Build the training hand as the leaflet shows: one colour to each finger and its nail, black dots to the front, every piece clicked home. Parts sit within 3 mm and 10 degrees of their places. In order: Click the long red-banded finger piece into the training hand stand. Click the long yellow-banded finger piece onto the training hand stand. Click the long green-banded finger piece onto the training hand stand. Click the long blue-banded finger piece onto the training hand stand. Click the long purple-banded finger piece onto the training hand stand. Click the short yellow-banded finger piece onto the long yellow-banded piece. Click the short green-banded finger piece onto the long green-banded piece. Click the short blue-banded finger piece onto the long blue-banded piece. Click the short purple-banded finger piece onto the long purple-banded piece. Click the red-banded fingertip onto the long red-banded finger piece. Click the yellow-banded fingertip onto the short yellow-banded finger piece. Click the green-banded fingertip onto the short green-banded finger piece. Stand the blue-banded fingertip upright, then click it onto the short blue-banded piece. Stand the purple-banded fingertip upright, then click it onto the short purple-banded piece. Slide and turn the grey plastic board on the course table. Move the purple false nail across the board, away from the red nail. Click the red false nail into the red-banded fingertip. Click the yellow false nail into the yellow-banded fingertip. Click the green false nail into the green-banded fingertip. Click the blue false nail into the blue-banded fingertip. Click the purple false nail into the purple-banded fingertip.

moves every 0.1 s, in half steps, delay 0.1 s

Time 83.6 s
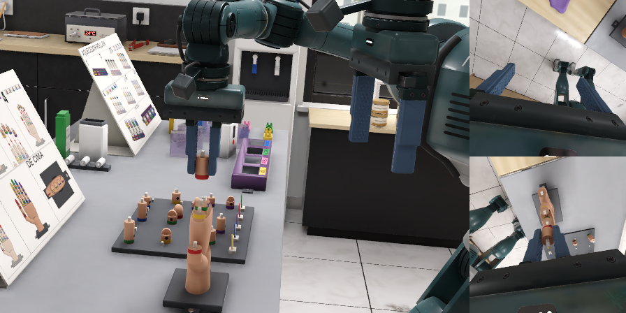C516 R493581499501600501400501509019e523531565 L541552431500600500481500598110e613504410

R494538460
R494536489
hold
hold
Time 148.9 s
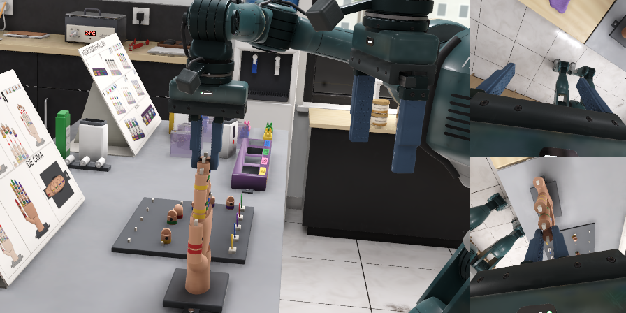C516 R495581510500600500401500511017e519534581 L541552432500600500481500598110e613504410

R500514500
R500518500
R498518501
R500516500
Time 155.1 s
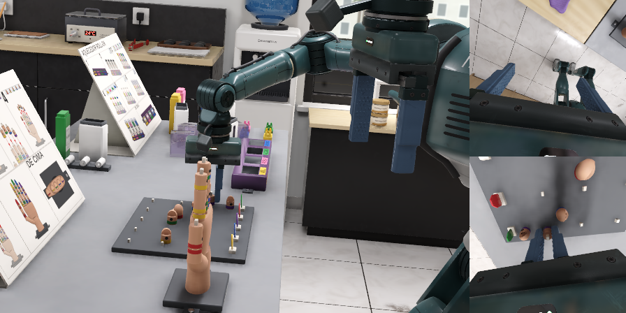C516 R496624603500600500400500498015e551552651 L541552432500600500481500598110e613504410

R498418467500502500500e487472493
R496416443
R496422422500502500500
R498428410500504500500
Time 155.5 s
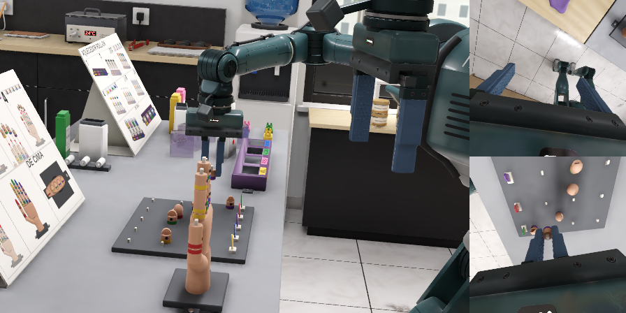C516 R496607594500600500400500499015e549547649 L541552432500600500481500598110e613504410

R498434401
R496440397500504500500
R497446395500504500500e442470432
R496450393500504500500e445466425
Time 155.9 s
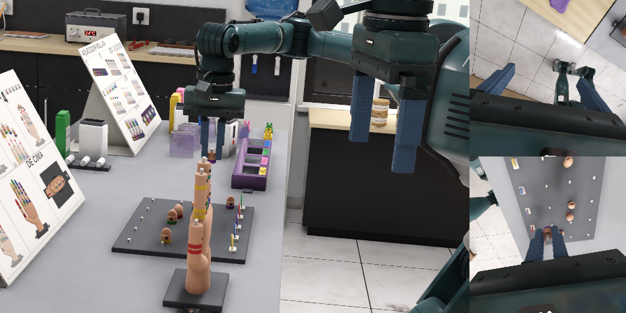C516 R496593573500600500400500502015e538543638 L541552432500600500481500598110e613504410

R496452393500504500500
R497454390498506501500
R496458388
R496460388500504500500
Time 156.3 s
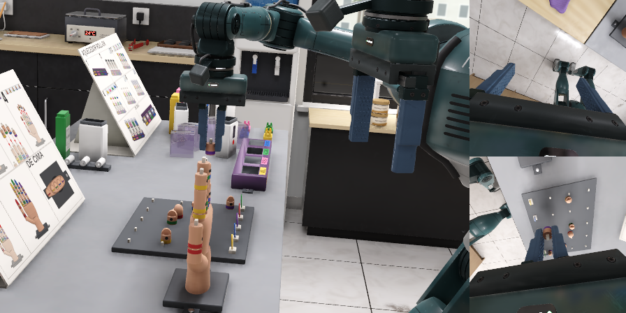C516 R495583549500600500400500506015e527537621 L541552432500600500481500598110e613504410

R497464387500504500500e472470395
R498472392
R497482403498502501500
R497496424
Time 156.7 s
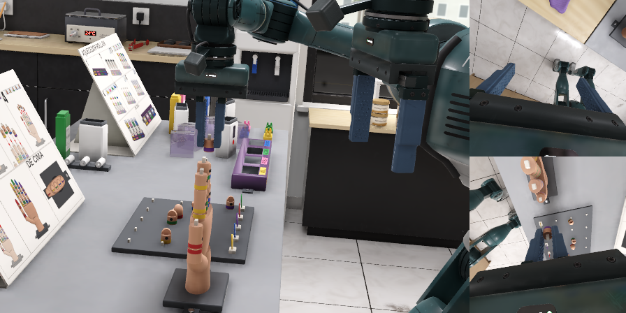C516 R495576523500600500400500508015e520531594 L541552432500600500481500598110e613504410

R498510446
R498514471
R499510489
hold
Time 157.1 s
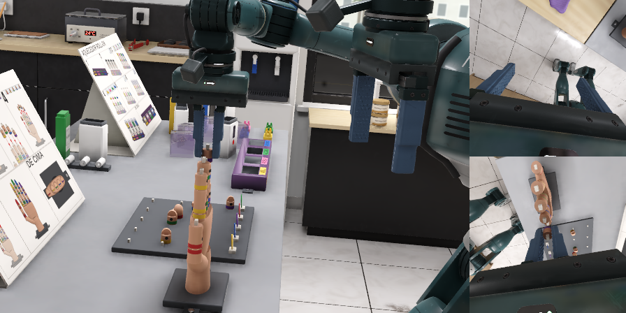C516 R495578516500600500400500508015e519532587 L541552432500600500481500598110e613504410

hold
hold
R500516500500502500500
R500532500500504500500
R501532502
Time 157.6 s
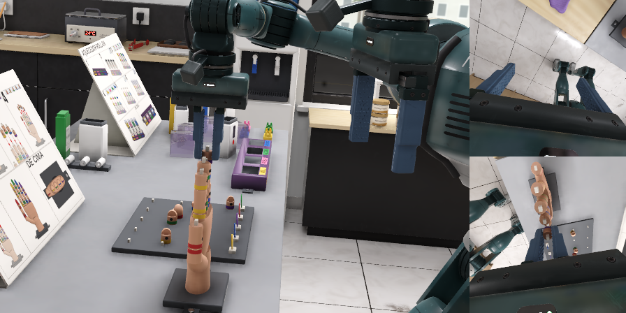C516 R495579516500600500400500509015e519533587 L541552432500600500481500598110e613504410

R501520502
R500514500
R500512500e500498500
R500514500
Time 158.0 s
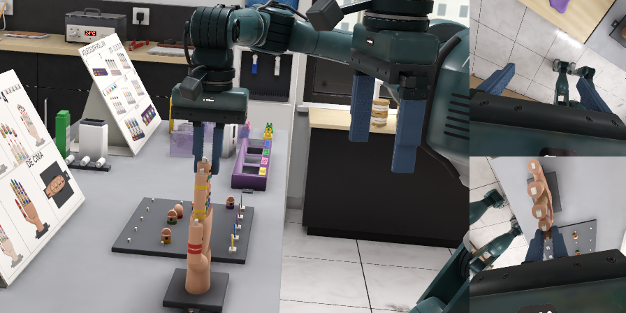C516 R495584516500600500400500510015e519535587 L541552432500600500481500598110e613504410

R500512500
R500514500
R500516500
R500518500
